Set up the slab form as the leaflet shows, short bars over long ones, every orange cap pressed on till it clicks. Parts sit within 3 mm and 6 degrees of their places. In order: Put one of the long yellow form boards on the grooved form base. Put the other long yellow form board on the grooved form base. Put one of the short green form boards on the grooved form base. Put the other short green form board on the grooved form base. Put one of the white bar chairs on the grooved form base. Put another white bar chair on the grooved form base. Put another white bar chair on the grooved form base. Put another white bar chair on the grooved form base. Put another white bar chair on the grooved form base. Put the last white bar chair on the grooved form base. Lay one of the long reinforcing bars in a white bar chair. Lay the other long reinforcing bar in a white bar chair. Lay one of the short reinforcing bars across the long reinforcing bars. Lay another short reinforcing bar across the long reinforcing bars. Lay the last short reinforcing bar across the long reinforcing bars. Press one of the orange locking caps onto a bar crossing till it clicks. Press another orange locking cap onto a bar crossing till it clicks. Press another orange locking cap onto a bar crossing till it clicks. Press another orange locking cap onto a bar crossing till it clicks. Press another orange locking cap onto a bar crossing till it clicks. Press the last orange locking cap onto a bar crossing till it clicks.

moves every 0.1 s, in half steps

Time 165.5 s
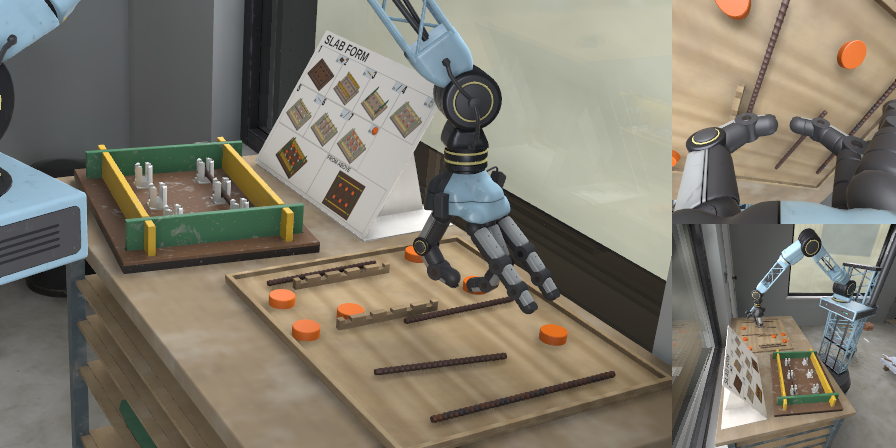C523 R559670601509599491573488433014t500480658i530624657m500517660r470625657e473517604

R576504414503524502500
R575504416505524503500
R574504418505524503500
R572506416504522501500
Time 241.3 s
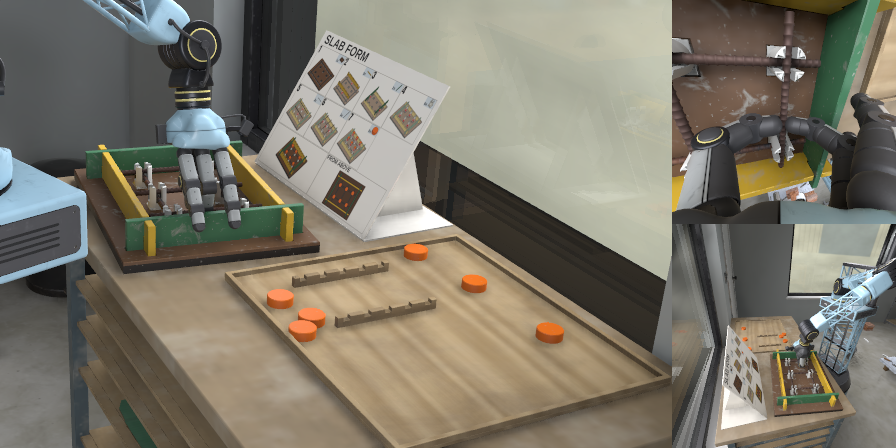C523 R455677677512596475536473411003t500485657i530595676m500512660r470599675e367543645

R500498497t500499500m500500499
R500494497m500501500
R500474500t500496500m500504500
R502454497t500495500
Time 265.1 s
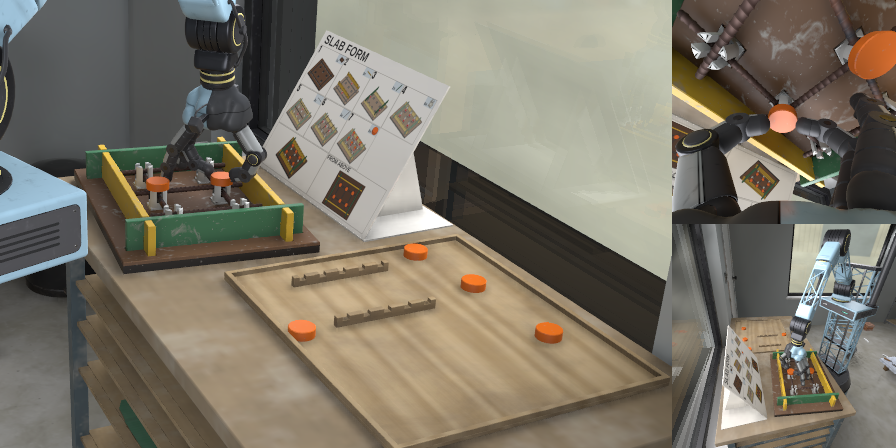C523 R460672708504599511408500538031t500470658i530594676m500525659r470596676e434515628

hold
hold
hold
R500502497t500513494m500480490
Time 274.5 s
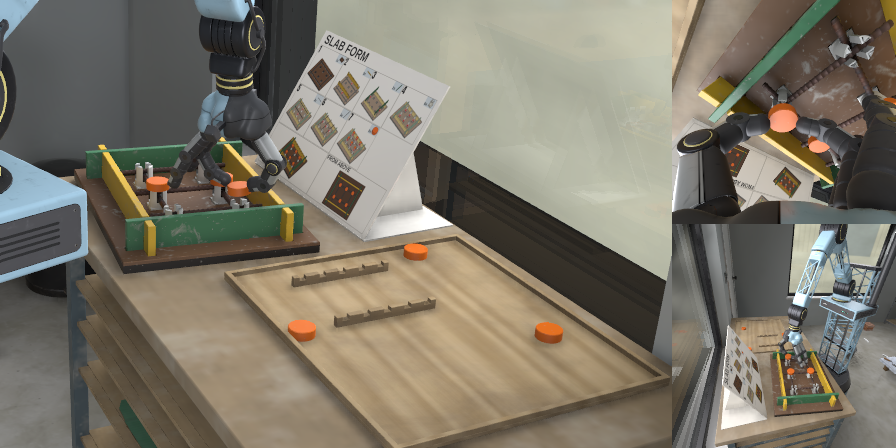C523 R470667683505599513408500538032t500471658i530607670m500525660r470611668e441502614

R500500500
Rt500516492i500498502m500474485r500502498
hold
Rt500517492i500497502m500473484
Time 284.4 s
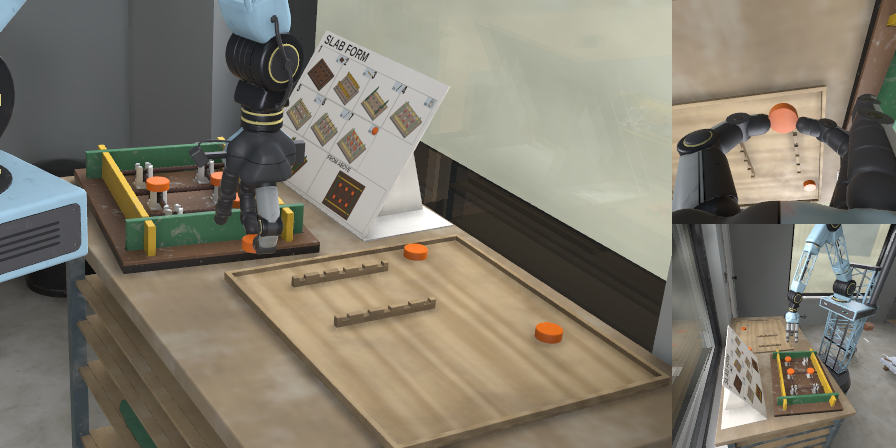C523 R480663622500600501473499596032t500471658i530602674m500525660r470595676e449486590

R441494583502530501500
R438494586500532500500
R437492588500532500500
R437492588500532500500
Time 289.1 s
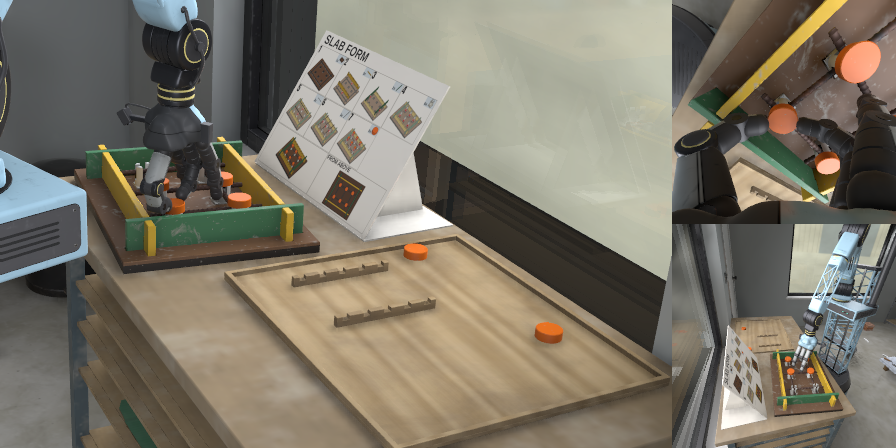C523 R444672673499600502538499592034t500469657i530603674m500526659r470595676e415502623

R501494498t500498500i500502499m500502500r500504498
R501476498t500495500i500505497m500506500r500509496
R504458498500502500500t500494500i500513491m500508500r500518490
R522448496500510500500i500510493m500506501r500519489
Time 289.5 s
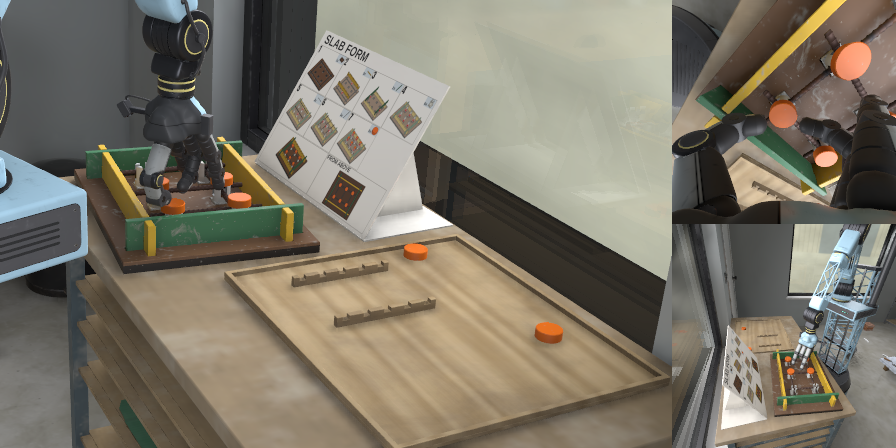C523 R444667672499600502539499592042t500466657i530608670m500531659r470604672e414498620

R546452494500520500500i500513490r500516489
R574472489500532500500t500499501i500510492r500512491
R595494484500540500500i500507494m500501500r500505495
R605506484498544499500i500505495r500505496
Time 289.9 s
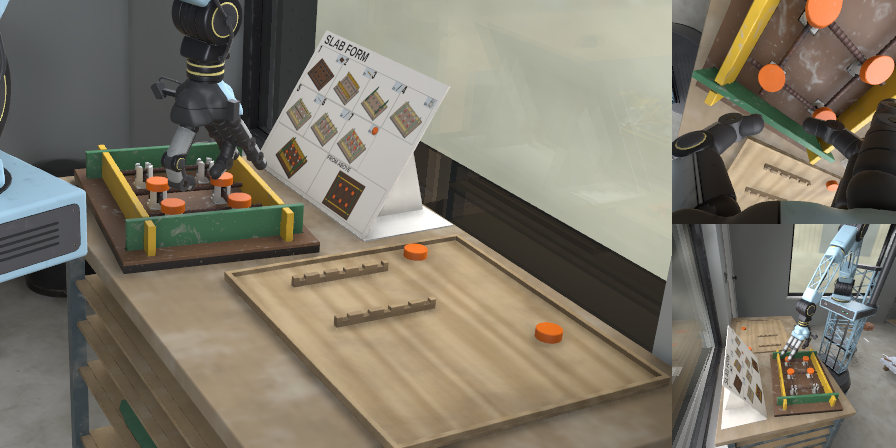C523 R459661670500600502558499581048t500463658i530621660m500534660r470620662e418496617

R606506485498546499500r500505496
R603506483500546500500i500505496
R605506484500544500500i500503497e538526515
R605506484500544500500r500502498e534530517
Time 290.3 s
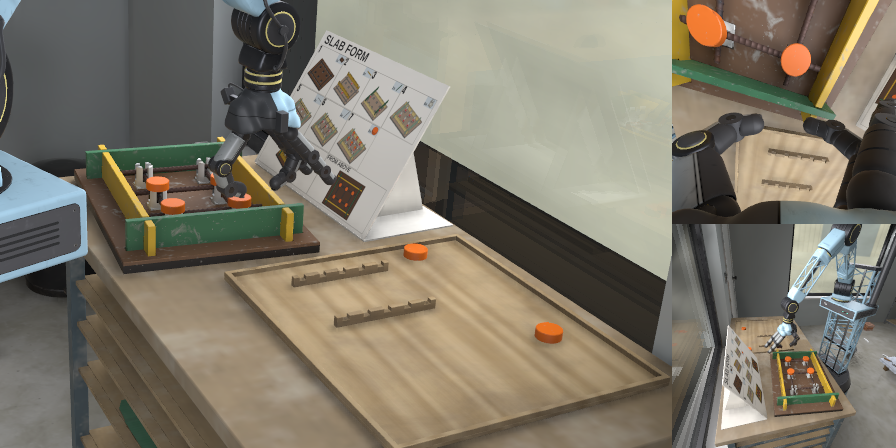C523 R482662667500600501582499557049t500463658i530621660m500535660r470624658e427502620

R604504486500544497500i500505496e537532514
R605506484500544497500i500505496e540534514
R603506483500544500500
R602506485500544500500
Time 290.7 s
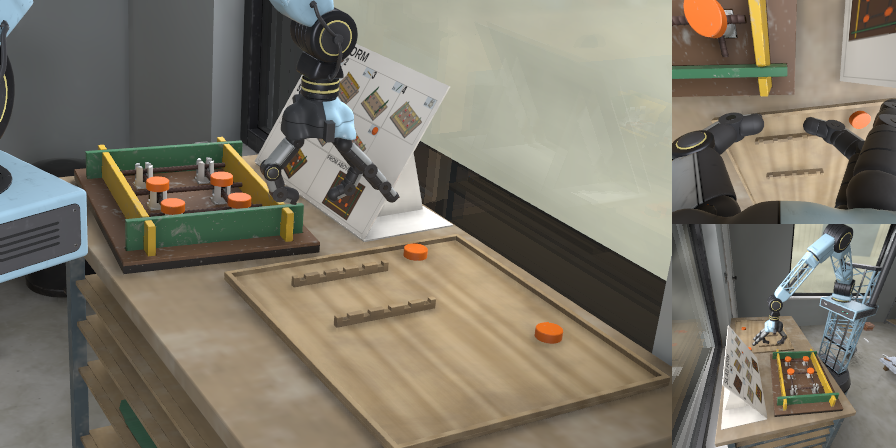C523 R505663664500600501596499526049t500463658i530623658m500535660r470625657e436509623

R605506484500544497500
R605504484500544497500
R604504486501546498500
R603504493501546498500
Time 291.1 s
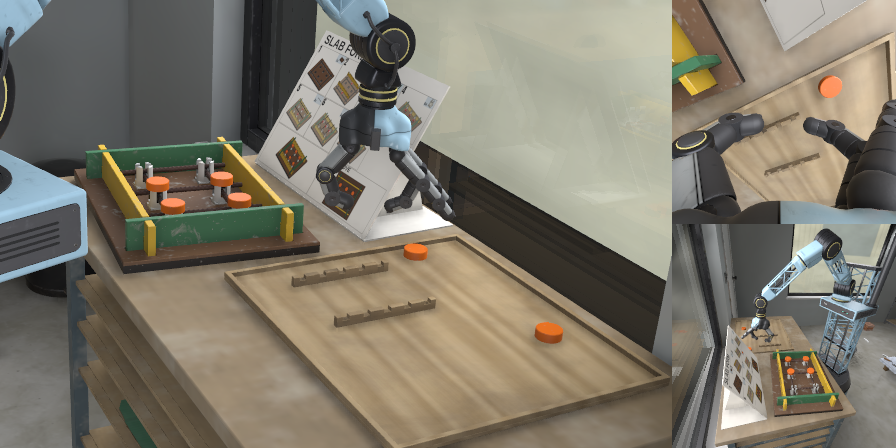C523 R527664661501600500600499492049t500463658i530624657m500535660r470625657e446519626

R598506504498546499500
R581516524498540499500e534572524
R560526536500532497500e527570524
R532532528501518498500e517552517
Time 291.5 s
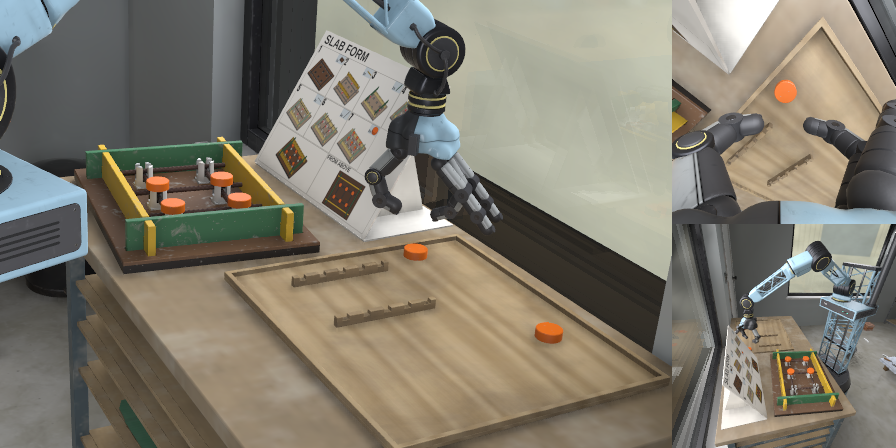C523 R545668665501600499593499463049t500463658i530624657m500535660r470625657e455534630

R510532510e509528509
R500520500
R498508499
hold
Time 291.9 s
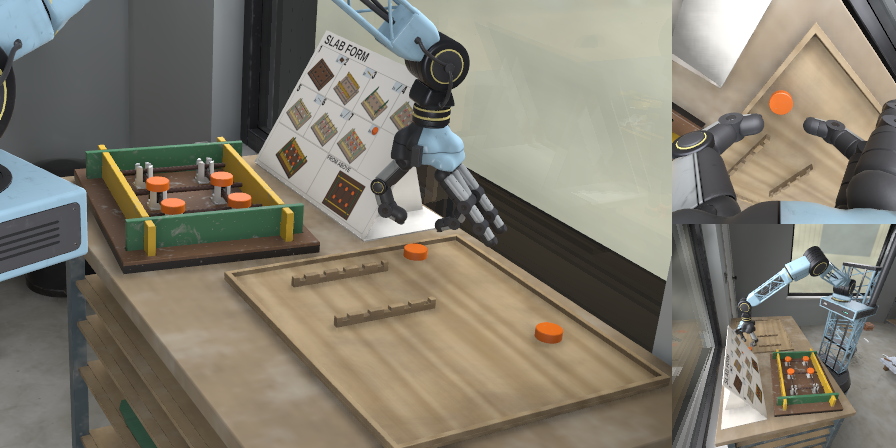C523 R547672666501600499592499460049t500463658i530624657m500535660r470625657e457538631

R500500500
hold
hold
R499516502
R499534504
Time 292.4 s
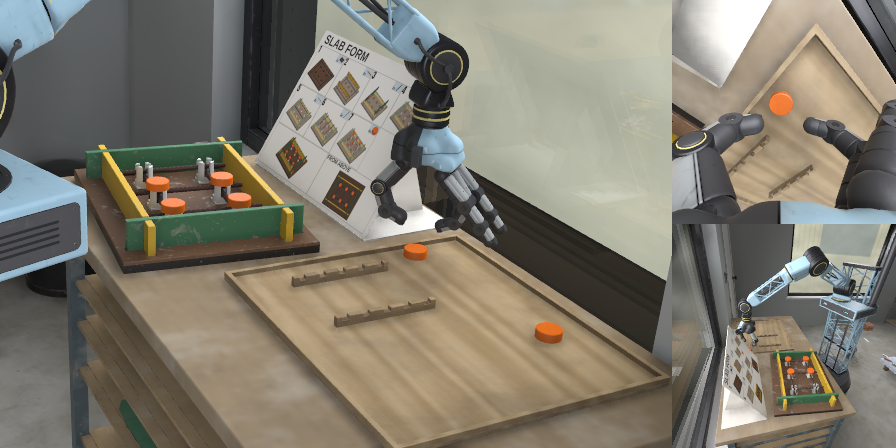C523 R547673666502600499592498461049t500463658i530624657m500535660r470625657e457539631

R499542504498498499500
R499538504
R499534502
R500528500
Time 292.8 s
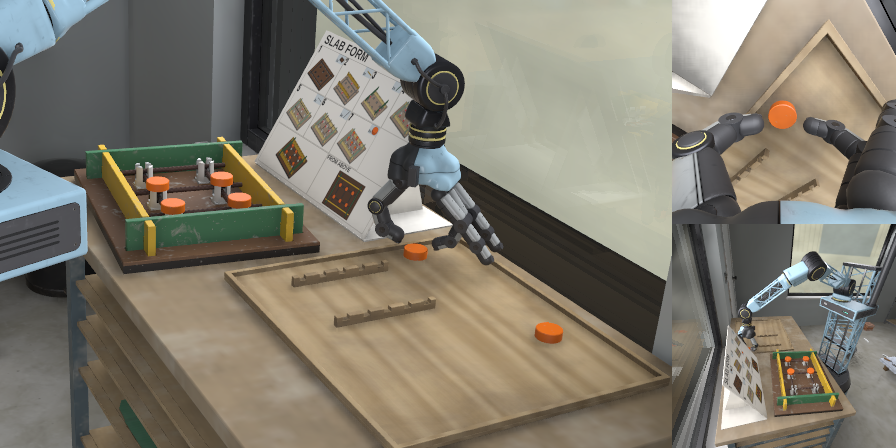C523 R546682667502600499592498461049t500463658i530624657m500535660r470625657e458544633

R500518500
hold
hold
hold
Rt500503500m500496500
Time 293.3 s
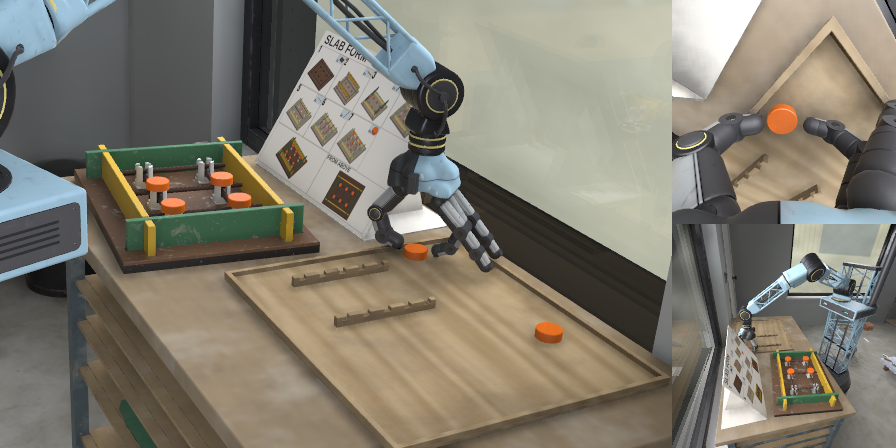C523 R546684667502600499592498461048t500463658i530624657m500535660r470625657e459546633

Rt500505500m500495500
Rm500495500
Rt500503500m500495500
Rt500505500m500495500
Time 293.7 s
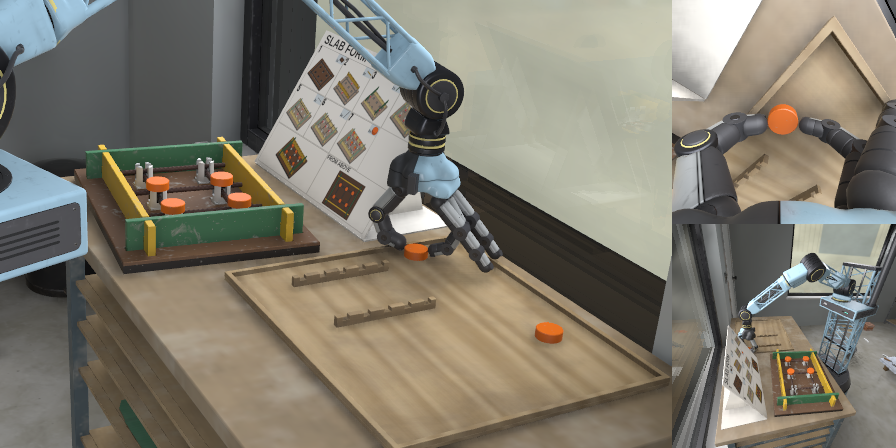C523 R546684667502600499592498461038t500468658i530624657m500528660r470625657e459546633

Rt500505500m500495500
Rt500501500m500499500
Rt500507497i500498501m500487494r500497503
Rt500504498i500496503m500491496r500494505
Rt500503498i500495504m500495498
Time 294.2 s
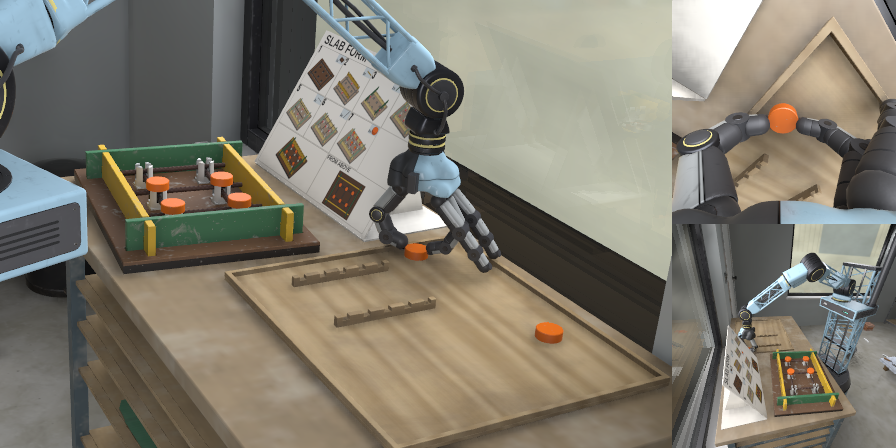C523 R547684667502600499592498461032t500470658i530621659m500525659r470621660e459546633

Ri500495504r500497502
Rm500495499r500497502
Rt500503499i500497502
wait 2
R500482500
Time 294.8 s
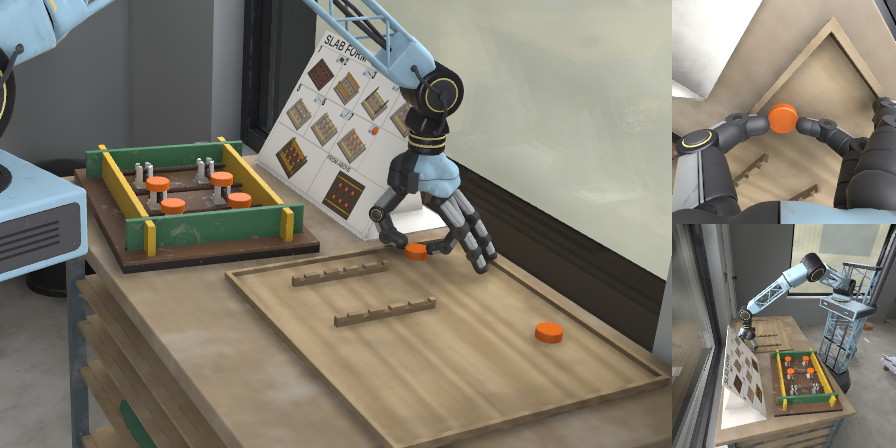C523 R547684667502600499592497461032t500470658i530616663m500525659r470617663e459546633

R498458499
R498434499t500505498i500499501m500494498r500499501
R498422496
R492416484t500506498m500492497r500498501e473442486
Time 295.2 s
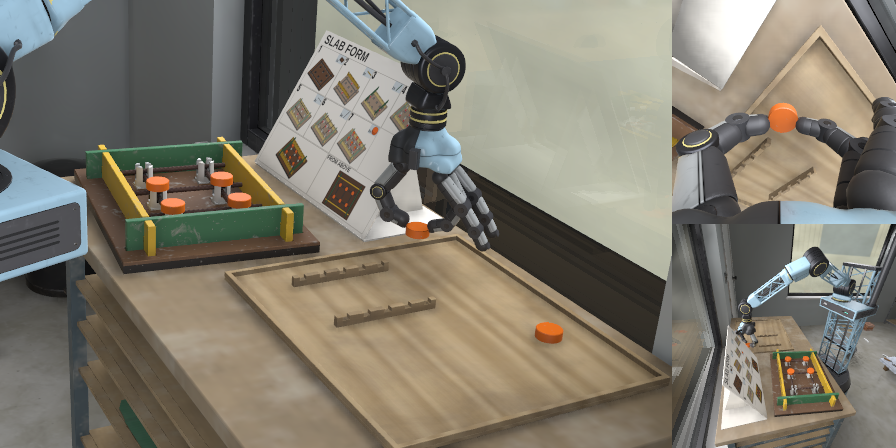C523 R546672667502600499592498461032t500470658i530616664m500525660r470616664e456537631

R478420472e464434484
R446448469t500507498i500499501m500490496r500498501e455434487
R421482476e447442494
R409500506499500502500t500508497i500498502m500488495r500499501e441462507
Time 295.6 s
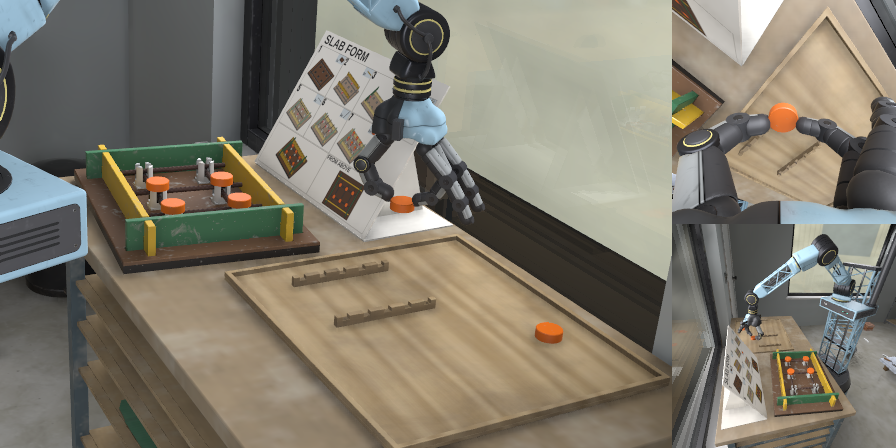C523 R536660661502600500592498461031t500471658i530615665m500525660r470614665e447523628

R406500539e437478516
R406500553t500509496i500498501m500486494r500498502e433488518
R406500553e434490517
R407498551t500510496i500499501m500485494r500498502e435490515
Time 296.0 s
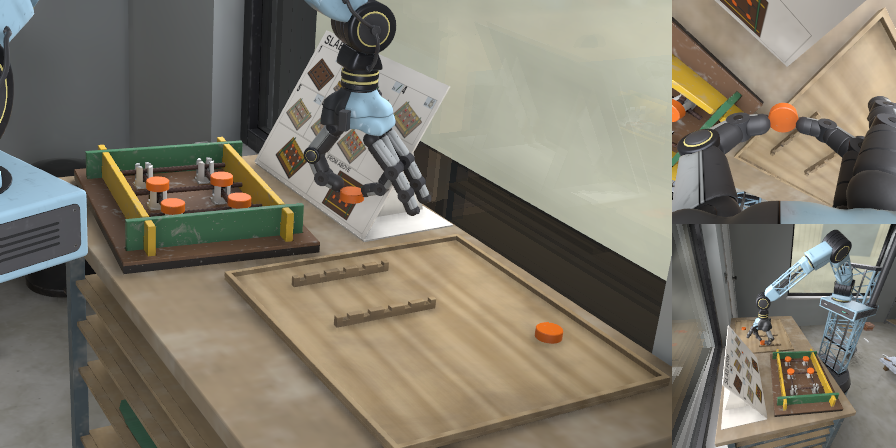C523 R515660670502600499592498461031t500471658i530612667m500525660r470613666e432519632

R406498553500500503500t500510495i500498501m500484493r500498501e436490513
R406498553e436494513
R407498554t500511495i500498501m500482492r500498501
R407498551
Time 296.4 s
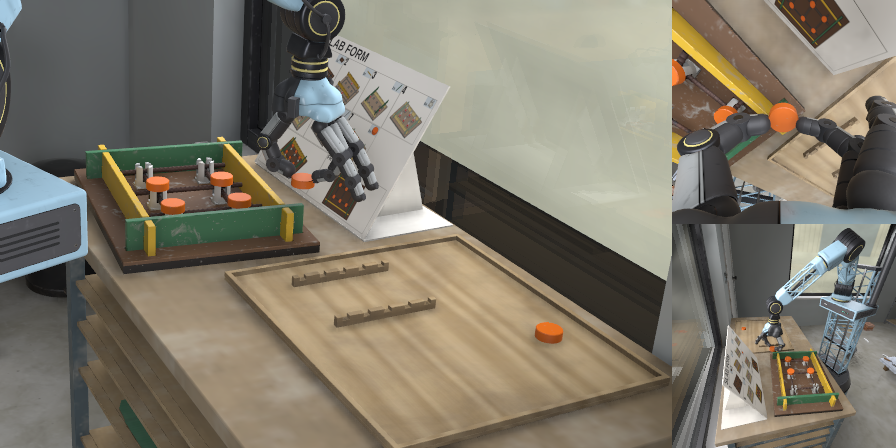C523 R495660682501600500592499461031t500471658i530610668m500525660r470610668e418517634

R405500550t500512494i500499501m500481491r500498501
R407500551
R407500551t500513494i500497502m500479490r500498501
R407498551e437506509
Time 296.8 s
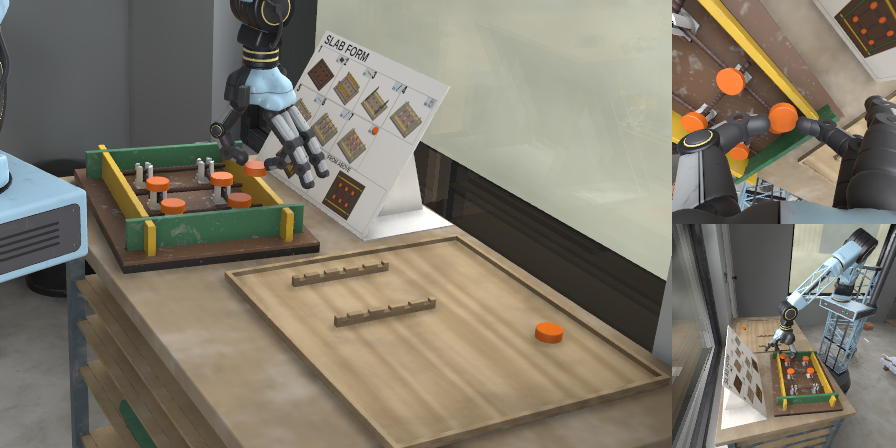C523 R475660693501600500592499461031t500471658i530609669m500525661r470608669e405517636

R406498553t500514493m500478488r500499501
R406498553
R407498551t500515492i500498501m500477487r500498502
R407498551500500503500
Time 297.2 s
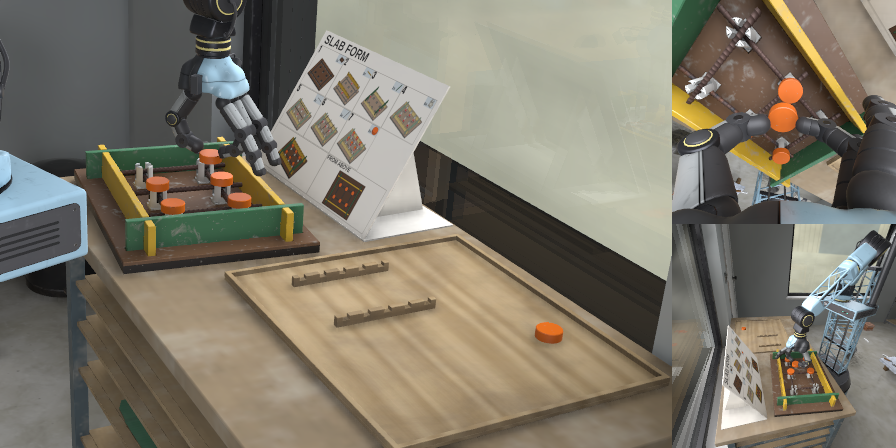C523 R454659704501600500592499461031t500471658i530607670m500525661r470607670e392519637

R407498551t500516492i500497501m500475487r500497502e448514504
R408498552502500501500e443518504
R410500551t500517491i500498501m500474485
R420512543
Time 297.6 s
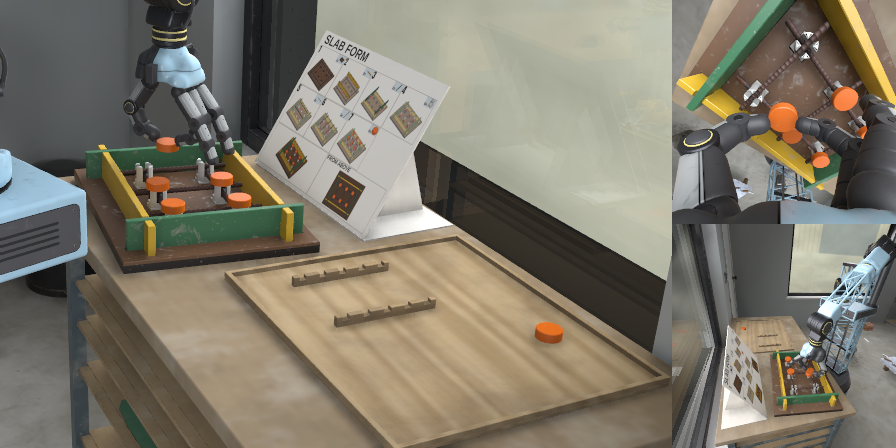C523 R434659716500600500592500461031t500471659i530604671m500525661r470605671e380522638

R437524536t500518490i500499501m500473484r500498501
R463534520
R487532508t500519490i500498501m500472483r500497501
R500520500
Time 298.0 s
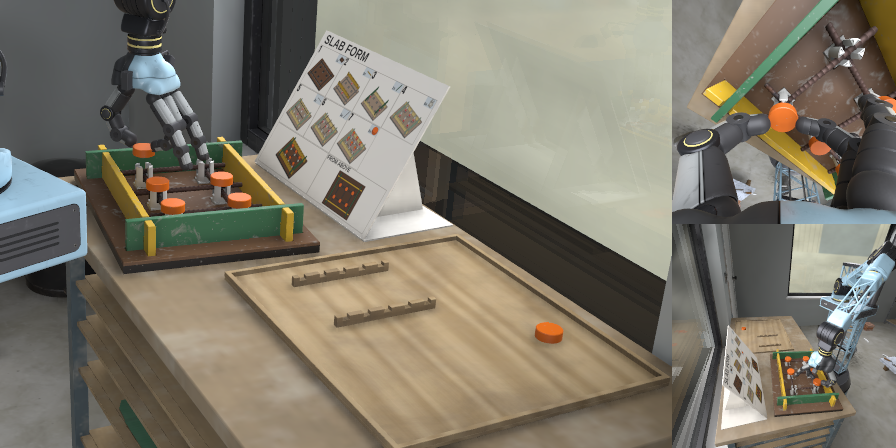C523 R424666721500600500592500461031t500471659i530603672m500525661r470603673e376528640

Rt500520489i500497501m500470482r500498501
R500500500
Ri500498501m500469481r500498501
R501500498
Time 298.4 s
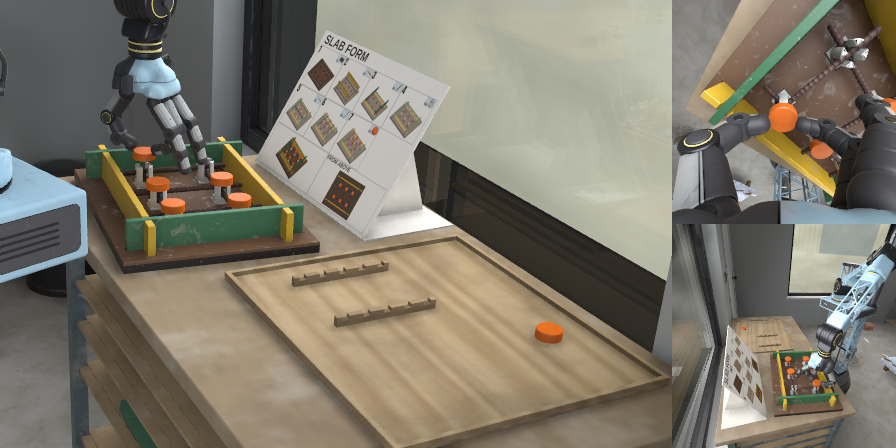C523 R424667721500600500592500461031t500471659i530600673m500525661r470600674e377528641

Rt500521488i500498501m500468480r500498501
hold
Rt500522487i500498501m500467479r500498501
R500500500
R500504500497500500500t500523487i500498501m500466478r500498501
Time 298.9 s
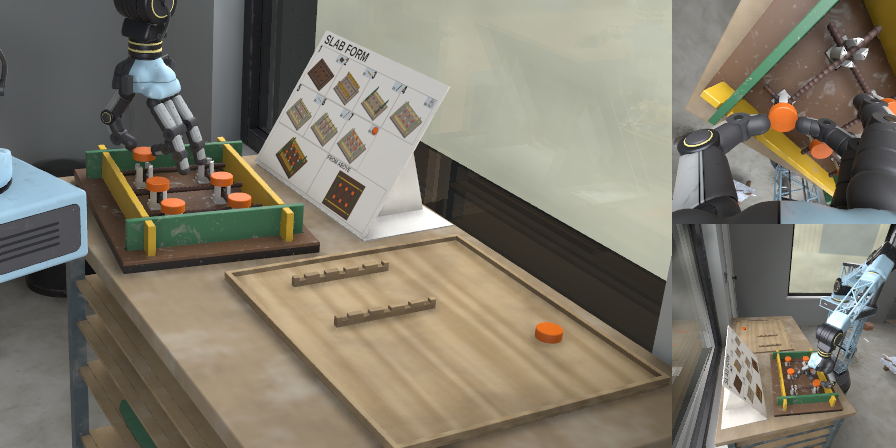C523 R424667721500600500592500461031t500471659i530598674m500525661r470598675e377528641

R502510501494500501500
R502512501t500524486i500498501m500465477r500497501
R500510500
R498510499
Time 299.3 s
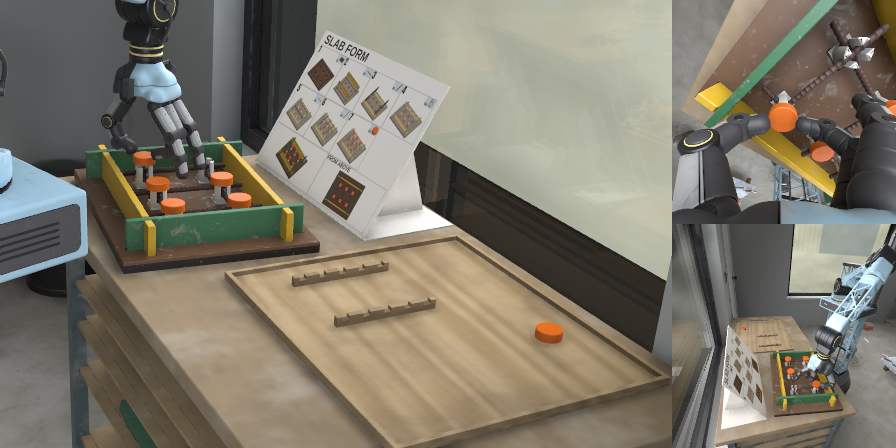C523 R424669721499600498592500461031t500471659i530596675m500525661r470595676e377531642

R500510500
R502512501
R501510498
R501512498
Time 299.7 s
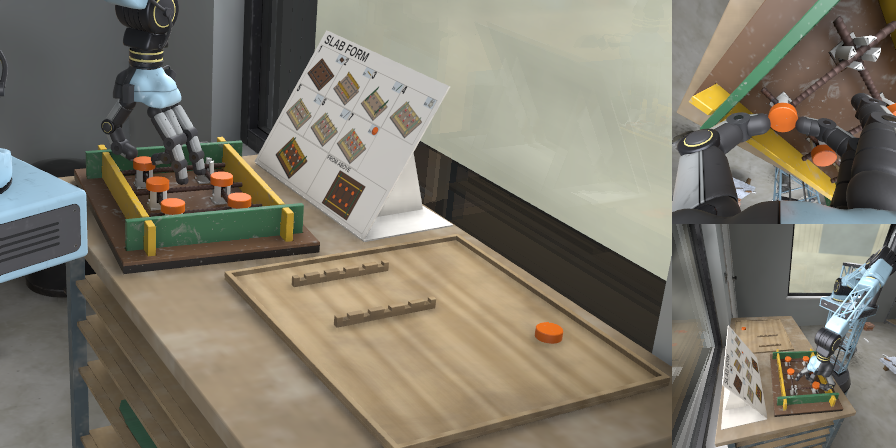C523 R425671721499600498592500461031t500471659i530596675m500525660r470595676e378532643

R500512500
R500516500
R500520500
R500524500
R500530500
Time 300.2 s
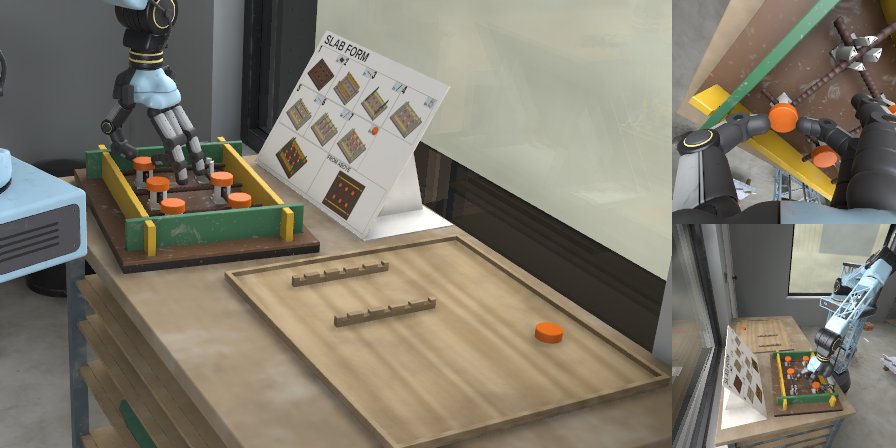C523 R424672721499600498592500461031t500471659i530596675m500525660r470595676e378533643

R502532501
R502502501
hold
hold
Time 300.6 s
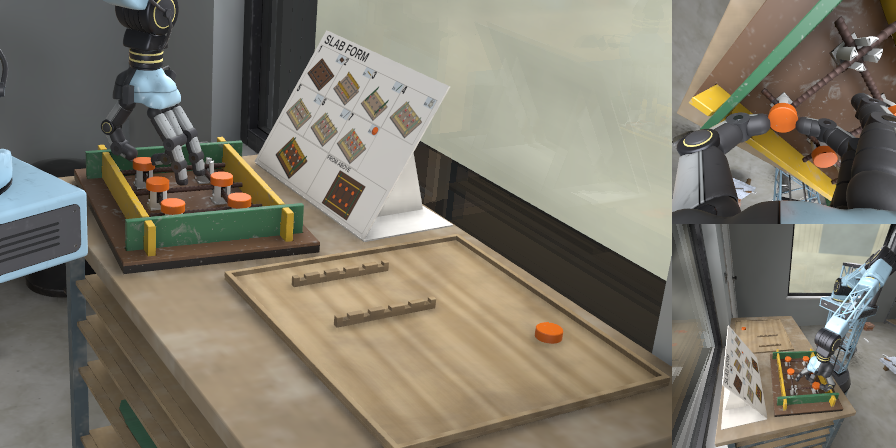C523 R424672721499600498592500461031t500471659i530596675m500525660r470595676e378532643

hold
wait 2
R503502500t500514494m500479490
R503500500t500501499m500497499
Rt500499500m500500501
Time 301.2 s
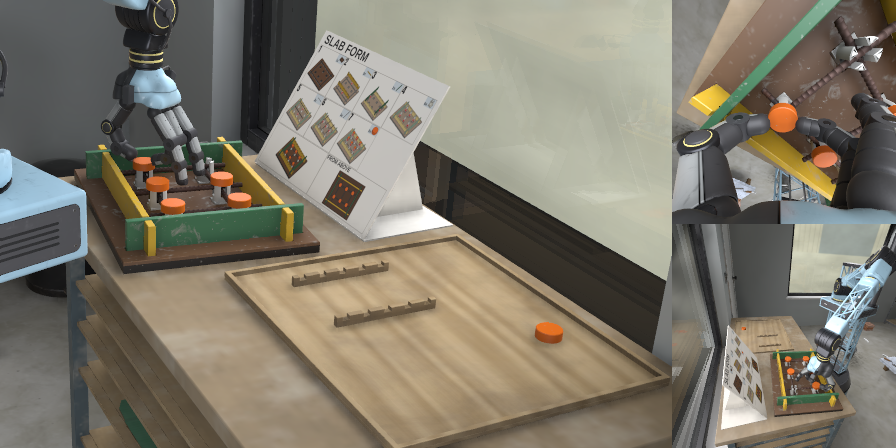C523 R424672721499600498592500461031t500470659i530596675m500525660r470595676e378532643

R501498498m500501500
Rt500499500m500502500
R500492500t500498500
R502476501t500495500i500502499m500505500r500502499
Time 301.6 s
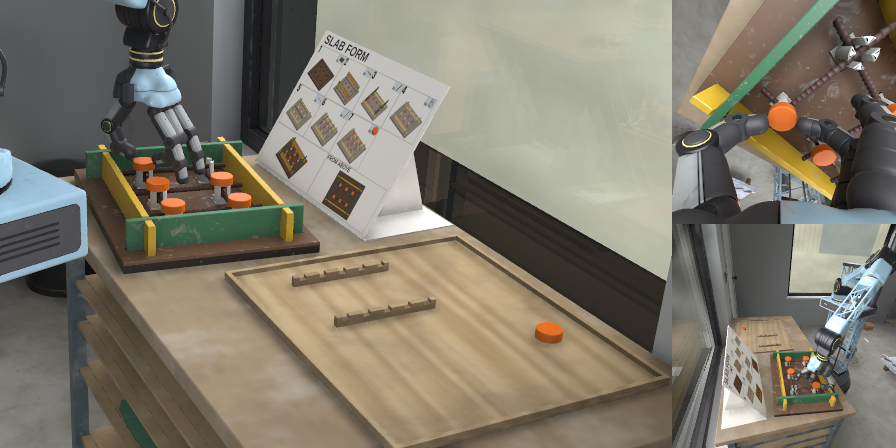C523 R425670721499600498592500461034t500469658i530596675m500526660r470595676e378532643

R504456498500498500500t500493500i500514493m500508500r500514493
R518448481500492500500i500520488m500508500r500517491
R536452464497482500500t500497500m500505500r500520488
R556474446497472500500i500514490r500517488
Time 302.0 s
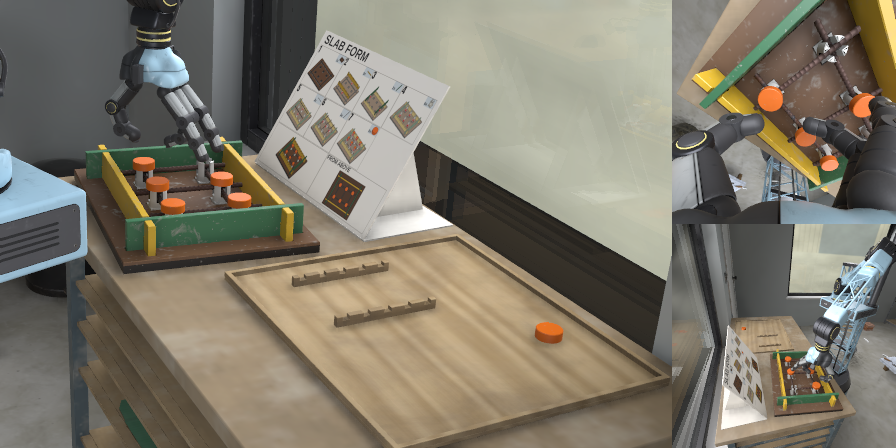C523 R430660716500600497595499470048t500463658i530614665m500534660r470614665e380524639

R569496434497464500500r500512491
R578506425497462500500i500507495r500507494e549468486
R576508424497462500500i500505496e549470486
R575506426498462499500e553470484
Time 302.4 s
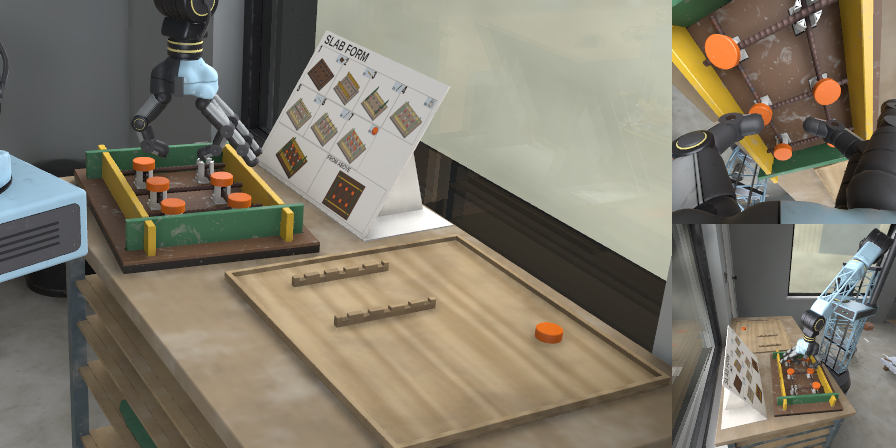C523 R446662700501600496600499499049t500463658i530623658m500534660r470624658e391516635

R575508426498462499500r500501499e557472482
R578506425498462499500e557474482
R578506425498462499500
R577506427498462499500
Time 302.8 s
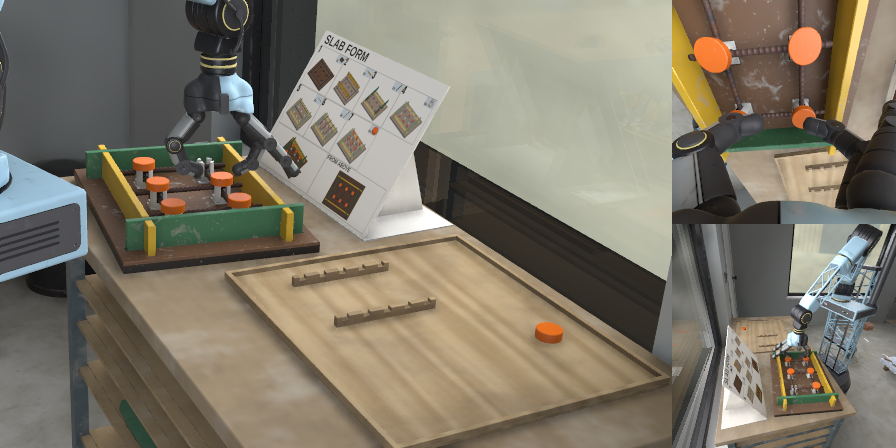C523 R463663684503600495596498528049t500463658i530624657m500534660r470624657e404510631

R578508428498462499500
R580506429498462499500
R580506429497462498500
R582506431497462498500
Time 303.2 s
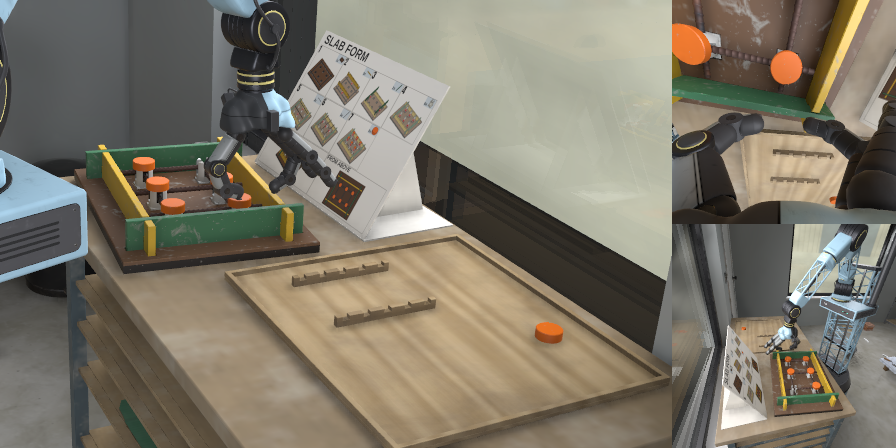C523 R480665669506600495584498555049t500463658i530624657m500534660r470624657e419506626

R581506432498462499500
R585506433500462497500
R587506434500462497500
R587506437500462497500e573496464
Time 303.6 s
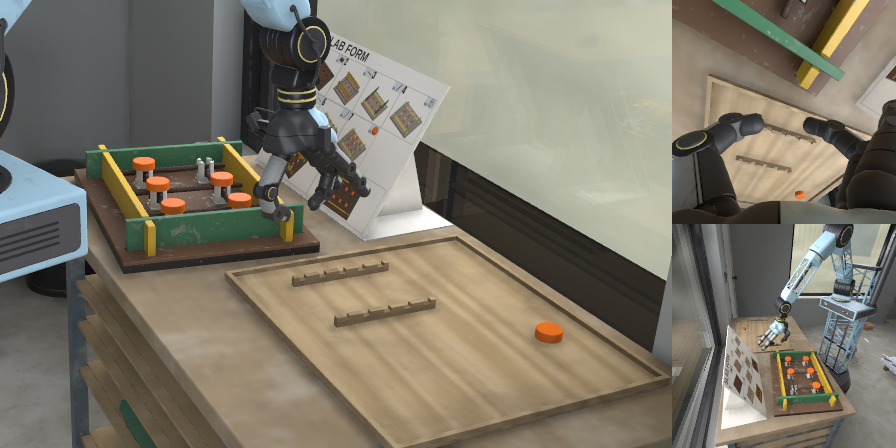C523 R499666654508600496564498577049t500463658i530624657m500534660r470624657e435503619

R587506437500462497500e572498461
R587506437500460497500e576500456
R589506441501462498500e578502453
R591506442501462498500e579504448
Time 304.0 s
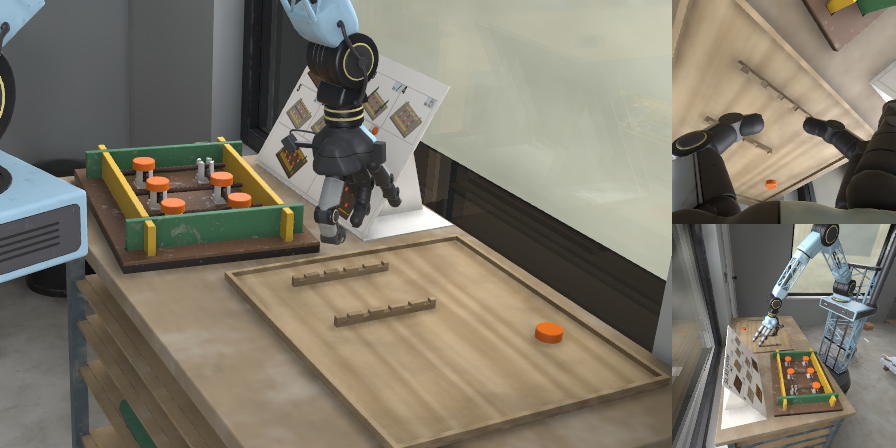C523 R518668641510599499539497592049t500463658i530624657m500534660r470624657e452503609

R591506442500462497500e580506444
R592504443500462497500e577508440
R594504444501462498500e577512437
R593504446501462498500e575514433
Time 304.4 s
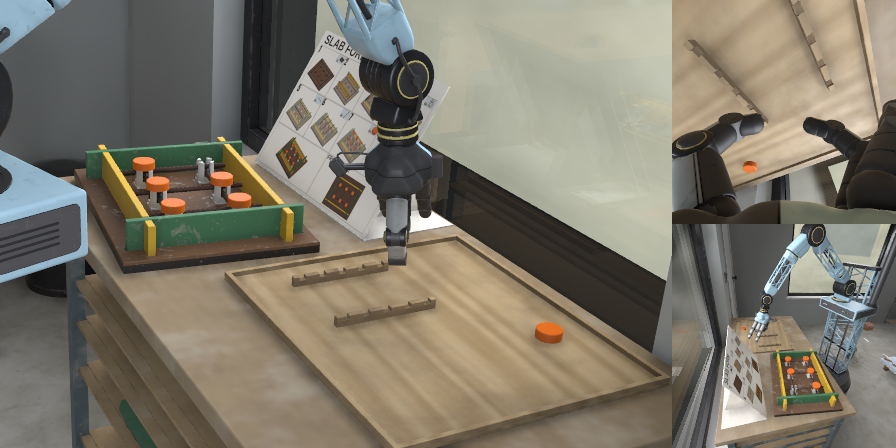C523 R538669629512599502510497599049t500463658i530624657m500534660r470624657e469505597

R593506446501462498500
R593506446502462497500
R596506445502462497500
R596504445502462497500
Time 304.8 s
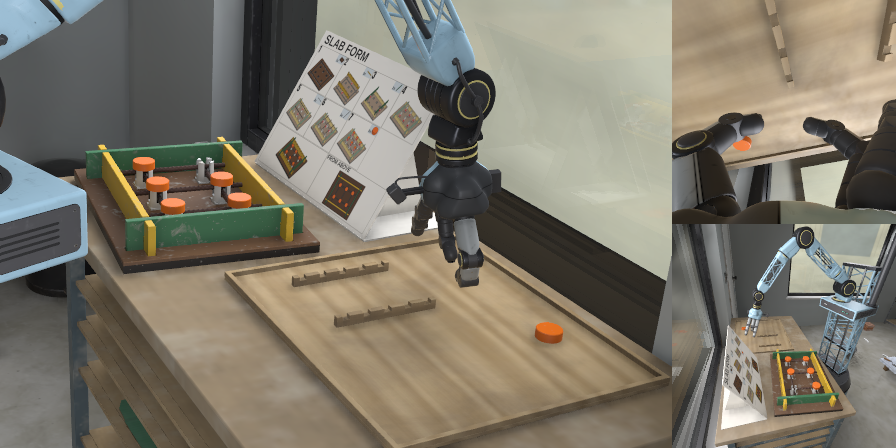C523 R559670618512599506480496598049t500463658i530624657m500534660r470624657e485510581

R593506446502462497500
R593506446502462497500
R593504446501464498500
R588504450501466498500
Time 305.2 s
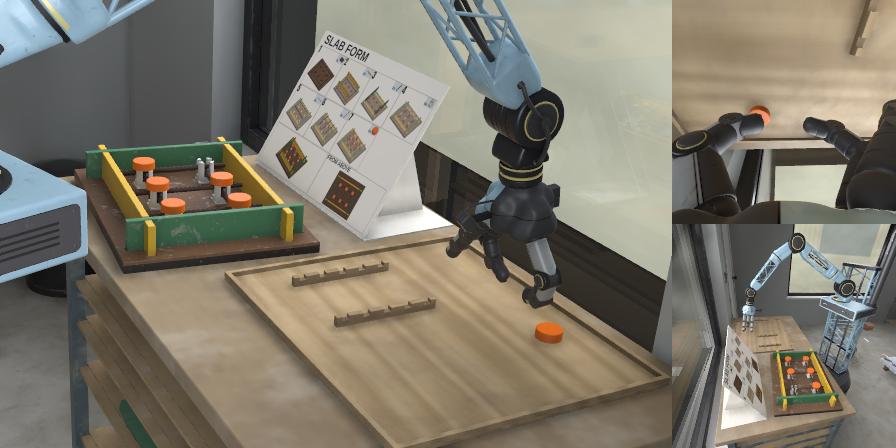C523 R579671607510599510453496588049t500463658i530624657m500534660r470624657e499518564

R577504454504468498500
R556504466503476500500
R538502478501486498500
R519500491
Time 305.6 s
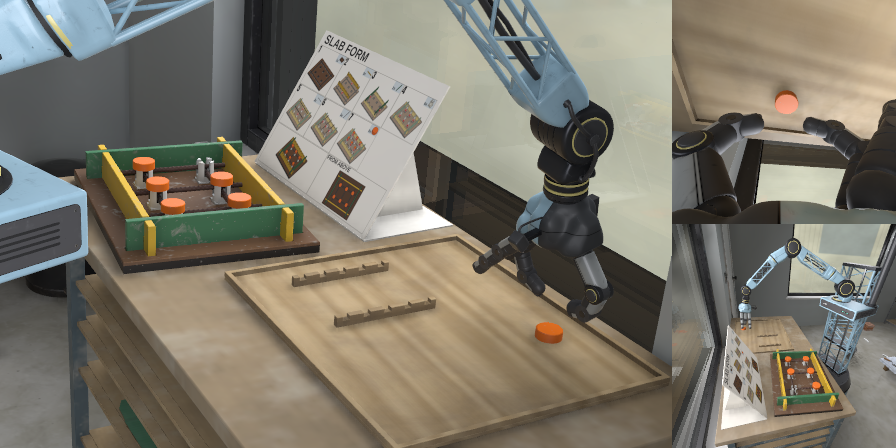C523 R590672601509599513440495580049t500463658i530624657m500534660r470624657e506526552

R505500496501498498500
hold
hold
hold
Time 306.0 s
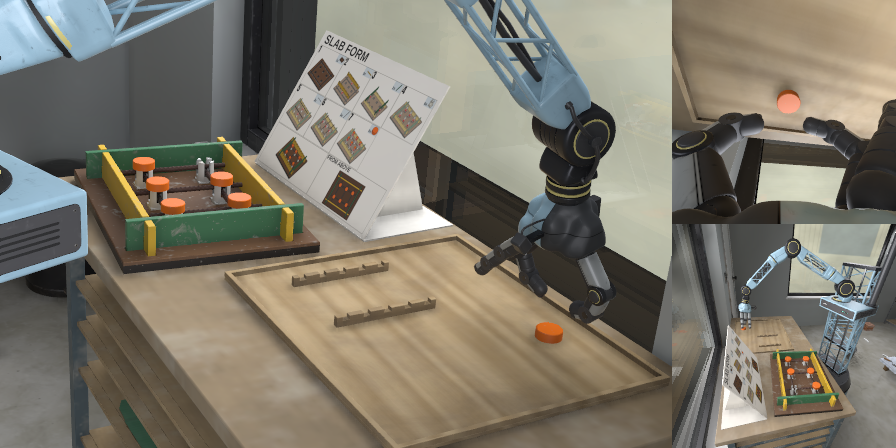C523 R590672600509599513440495580049t500463658i530624657m500534660r470624657e507526551

hold
hold
R497516508497500500500
R494534515
R493542517
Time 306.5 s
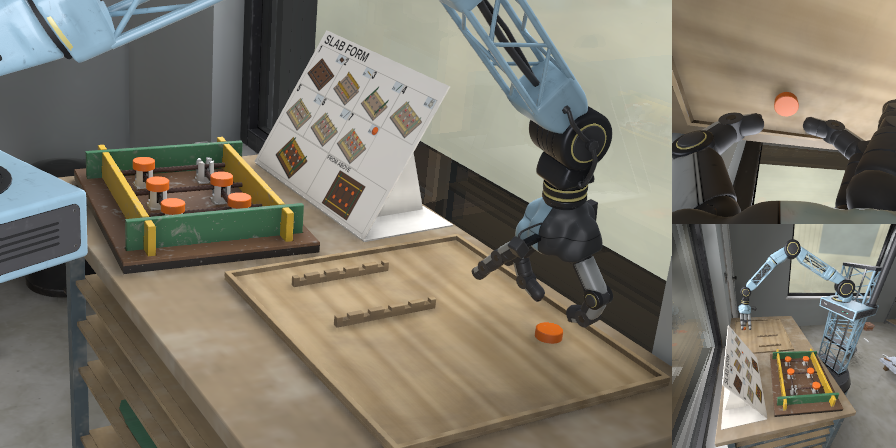C523 R590676602509599512440496580049t500463658i530624657m500534660r470624657e507529554

R496540509
R498534503
R499530502
R499518502
